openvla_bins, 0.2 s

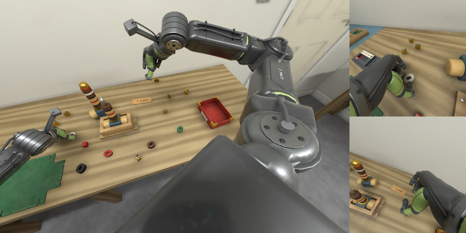R -115 -167 512, -37 64 67, -28 -77 58, 29, tips 16 17 107, 16 78 108, 6 43 74, -10 40 66, -21 39 60. L -483 80 599, 14 25 96, 92 31 -22, 26, tips 16 -19 106, 17 -75 108, 6 -43 74, -10 -40 66, -22 -39 60. Base. Head -41 53. Camera 548, 0 -59 -80

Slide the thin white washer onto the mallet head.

128 128 128 128 128 128 76 128 128 128 128 128 128 128 128 128 128 128 128 128 128 128 128 133 135 128 127 127 68 128 128 128 128 128 128 128 128 128 128 128 128 128 128 128 128 128 128 128 128
